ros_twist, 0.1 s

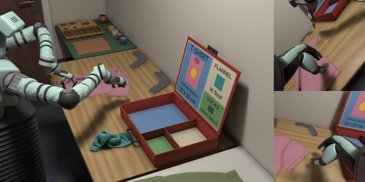R 616 -341 882, 25 47 -84, 84 -54 -4, 24, tips 13 14 105, 13 65 105, 5 37 62. L 403 -158 870, 0 0 -100, -91 41 0, 30, tips 13 -18 104, 18 -61 105, 4 -61 105. Base. Camera -330 -1801 1882, 51 69 -51, 80 -60 -2

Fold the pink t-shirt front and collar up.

right_twist: {linear: {x: 0.044, y: 0.078, z: -0.063}, angular: {x: 0.16, y: -0.21, z: -0.27}}
right_gripper: {position: 0.020}
right_thumb: {thumb_x: 0.004, thumb_y: 0.041, thumb_z: -0.010}
right_index: {index_x: 0.005, index_y: -0.051, index_z: -0.010}
right_middle: {middle_x: -0.003, middle_y: 0.001, middle_z: -0.012}
left_twist: {linear: {x: 0.002, y: 0.013, z: -0.057}, angular: {x: 0.01, y: 0.01, z: 0.20}}
left_gripper: {position: 0.031}
left_thumb: {thumb_x: 0.000, thumb_y: 0.000, thumb_z: 0.000}
left_index: {index_x: 0.000, index_y: 0.000, index_z: 0.000}
left_middle: {middle_x: 0.000, middle_y: 0.000, middle_z: 0.000}
cmd_vel: {linear: {x: 0.000, y: 0.000}, angular: {z: 0.00}}
